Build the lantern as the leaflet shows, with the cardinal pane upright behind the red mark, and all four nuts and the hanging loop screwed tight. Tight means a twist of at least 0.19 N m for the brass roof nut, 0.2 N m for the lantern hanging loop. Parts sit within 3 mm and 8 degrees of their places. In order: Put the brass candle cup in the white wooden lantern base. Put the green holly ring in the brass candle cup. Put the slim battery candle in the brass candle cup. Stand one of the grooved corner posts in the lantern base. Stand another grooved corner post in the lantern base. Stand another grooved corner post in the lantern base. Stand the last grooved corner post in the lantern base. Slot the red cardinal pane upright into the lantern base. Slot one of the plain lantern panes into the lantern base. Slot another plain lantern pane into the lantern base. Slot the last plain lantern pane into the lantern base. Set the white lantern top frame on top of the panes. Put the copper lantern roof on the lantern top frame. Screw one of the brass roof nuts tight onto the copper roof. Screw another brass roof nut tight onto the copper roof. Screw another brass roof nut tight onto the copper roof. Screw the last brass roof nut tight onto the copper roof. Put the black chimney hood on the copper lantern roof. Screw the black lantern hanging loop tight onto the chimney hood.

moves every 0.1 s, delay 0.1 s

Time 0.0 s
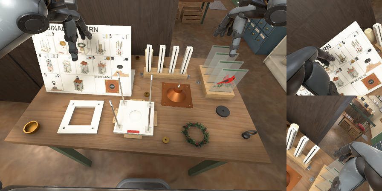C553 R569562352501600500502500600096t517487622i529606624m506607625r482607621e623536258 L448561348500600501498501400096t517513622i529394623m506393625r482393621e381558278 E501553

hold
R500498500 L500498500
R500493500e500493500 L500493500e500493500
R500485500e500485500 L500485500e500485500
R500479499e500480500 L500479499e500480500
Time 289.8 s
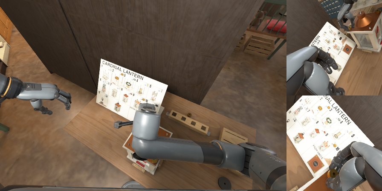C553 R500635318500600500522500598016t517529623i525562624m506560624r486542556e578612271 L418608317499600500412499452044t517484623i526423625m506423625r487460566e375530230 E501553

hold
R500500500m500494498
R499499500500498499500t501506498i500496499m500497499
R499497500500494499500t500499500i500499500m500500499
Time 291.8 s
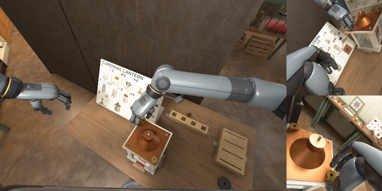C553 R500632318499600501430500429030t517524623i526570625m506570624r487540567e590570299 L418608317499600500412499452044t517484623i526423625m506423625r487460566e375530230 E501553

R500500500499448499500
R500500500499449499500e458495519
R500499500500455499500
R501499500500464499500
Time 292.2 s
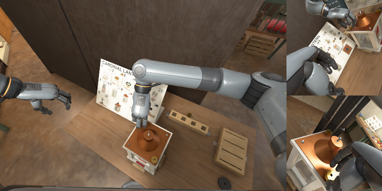C553 R500632318498600499498499400030t517524623i526570625m506570624r487540567e573569307 L418608317499600500412499452044t517484623i526423625m506423625r487460566e375530229 E501553

R501500500500478499500
hold
hold
hold
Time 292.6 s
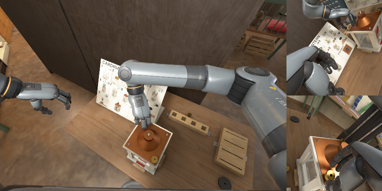C553 R500632318499600499524499403030t517524623i526570625m506570624r487540567e569568308 L418608317499600500412499452044t517484623i526423625m506423625r487460566e375530230 E501553

hold
R500504500501500499500t500504500i500495500m500495500
R500507500
R500506499t500504500m500495500
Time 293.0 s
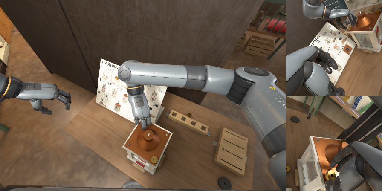C553 R500633318500600500524500403026t517525623i525568625m506568625r487540567e569569308 L418608317499600500412499452044t517484623i526423625m506423625r487460566e375530230 E501553

R501503499500501500500t500504500i500495500m500495500
R501501500500503500500i500495500m500495500
R500500500500505500500t500498500i500495500m500495500
R500500500500511500500m500500499
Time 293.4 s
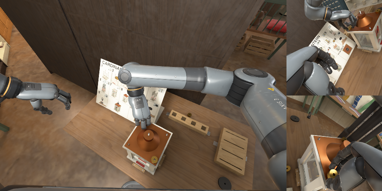C553 R500634318500600500521500402019t517528624i525563625m506563625r487540567e569569308 L418608317499600500412499452044t517484623i526423625m506423625r487460566e375530230 E501553

R500501500500519500500t501506499i500498499m500497499r500500499
R500501500500533500500t501513497i500495498m500494497r500500497e524501492
R500500500500546500500t501517496i499493498m500492497
R500500500500552501500t501513497i499494498m500493497r500500497
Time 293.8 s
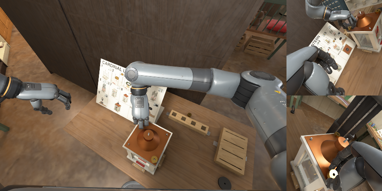C553 R500635318501600500483500401017t517529623i525561624m506563625r487540565e579571304 L418608317499600500412500452044t517484623i526423625m506423625r487460566e375530230 E501553

R500500500500554501500t501513496i499493497r500500497e544501478
R500500500500554500500t502513496i499492497m500492497r500500497
R499500500500553500500r500500497
R500501501501552500500r500500497
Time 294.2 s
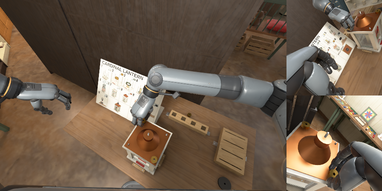C553 R500634318501600500417501444016t517530623i525561624m506563625r487540561e597571295 L418608317499600500412499452044t517484623i526423625m506423625r487460566e375530230 E501553

R500501501501550501500
R500501501501548501500r500501497
R500501501500548501500
R499501501500550501500
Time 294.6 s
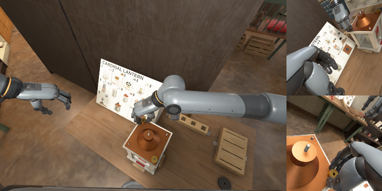C553 R500635318501600500401501515016t517530623i525561624m506562624r487541558e606575284 L418608317499600500412500452044t517484623i526423625m506423625r487460566e375530230 E501553

R499501501501552500500
R500501501501554499500t501514496r500501499
R500501501500554499500
R500501501500554500500
